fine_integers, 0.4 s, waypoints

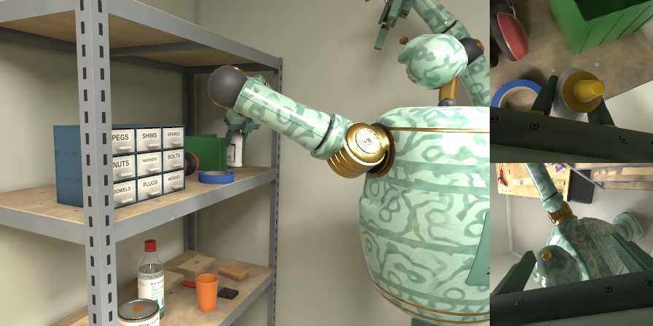R 207 35 868, -31 49 -81, 81 -31 -50, 110. L 493 382 541, 59 15 -79, 23 -97 -1, 40. Camera -659 724 629, 94 -31 -13, -31 -95 2
20686,3457,86800,-21425,-13300,64,11000,49339,38218,54099,-28802,-3280,-9808,4009

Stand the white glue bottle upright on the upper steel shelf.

20591,3457,86821,-21421,-13305,65,11000,51915,39342,53165,-28488,-4091,-9903,3542
